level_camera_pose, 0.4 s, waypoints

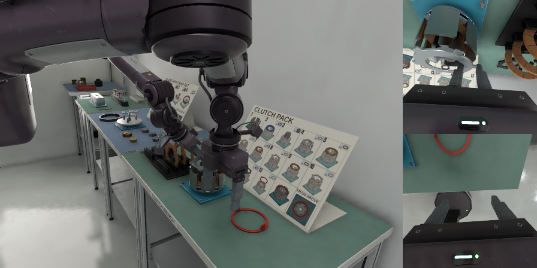R 57 332 527, 0 100 0, 58 0 -82, 88. L 7 380 852, 55 76 35, -54 0 84, 26. Base. Camera 495, 1 33 94, 100 -3 0
R514583382500600500558500418088 L502595463555576535446500584026 B500500500

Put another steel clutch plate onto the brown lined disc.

L502596463555576535446500584001
